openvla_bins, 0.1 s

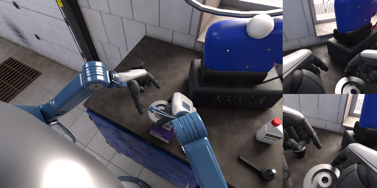R 101 81 779, -32 35 88, 48 -74 47, 76, tips 20 1 177, 21 132 178, 9 64 89, -14 60 80, -31 59 72. L 37 16 782, 49 68 54, -51 73 -45, 93, tips 21 12 176, 21 -143 177, 9 -62 104, -14 -57 92, -31 -56 84. Camera 1673, -9 -58 -81

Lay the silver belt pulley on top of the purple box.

129 132 127 128 122 122 113 128 128 128 128 128 128 128 128 128 128 128 128 128 128 128 123 116 123 128 128 128 174 128 128 128 128 128 128 128 128 128 128 128 128 128 128 128
